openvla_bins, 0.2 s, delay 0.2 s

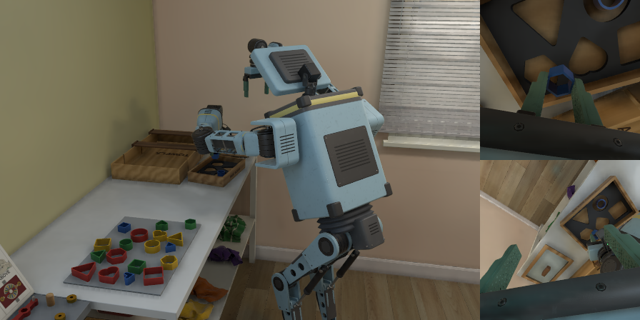R 77 -310 2084, -1 94 35, -80 20 -57, 110. L -124 -37 2260, 0 94 34, -81 20 -55, 32. Base. Camera 841, 1 -94 -35

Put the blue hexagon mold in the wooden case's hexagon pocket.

128 128 128 128 128 128 255 129 130 133 127 126 126 62 128 128 128
